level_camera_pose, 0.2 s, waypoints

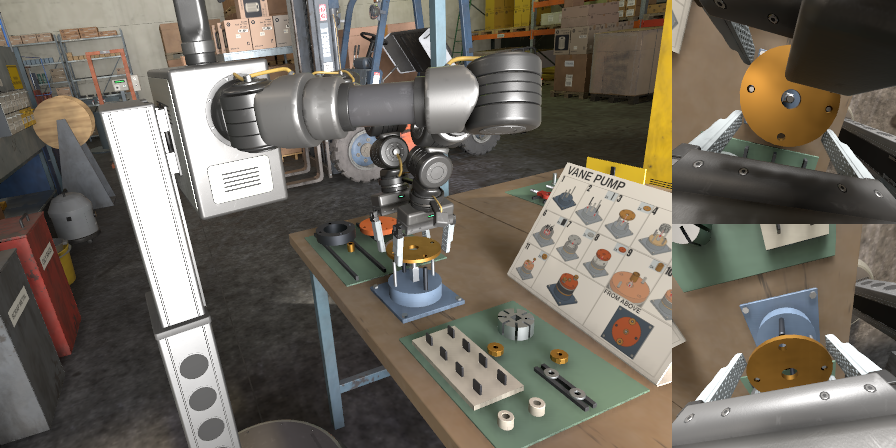R 144 446 912, -7 98 16, -93 0 -37, 110. L 114 446 987, 9 98 -20, -92 0 -38, 110. Base. Camera 575, -4 37 93, 99 11 0
R536612478493598516407500463110 L528611497509598480408500462110 B500500500

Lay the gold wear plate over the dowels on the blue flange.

R534615481492597521407500462110 L529614493511596475408500461110
